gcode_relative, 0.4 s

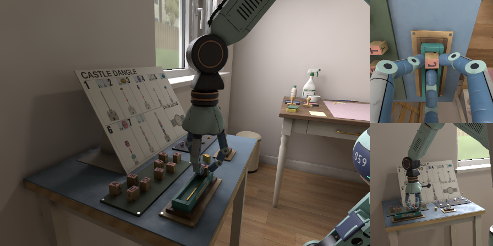R 516 120 54, -1 0 -100, -67 74 0, 21, tips 0 -19 147, 18 10 146, -14 8 145. Camera 512 582 296, 10 -95 -28, -99 -10 1

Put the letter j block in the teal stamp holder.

G91 G1 X-0.7 Y-1.1 Z-5.0 A0.0 B0.0 C0.0 S17.8
M100 (thumb) 0.0 -1.8 0.6
M100 (index) 0.3 1.8 0.8
